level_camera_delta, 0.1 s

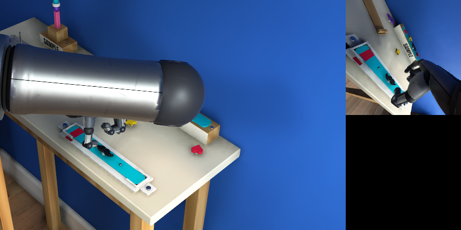R -81 768 822, 17 97 -18, 73 -1 68, 29, tips 12 11 91, 13 68 92, 5 36 62, -9 34 55. Base. Camera 1612, 4 65 76, 100 -6 0

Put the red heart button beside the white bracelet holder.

R502500500501503501499t501501499i501498500m500500501r500500500 B500500500
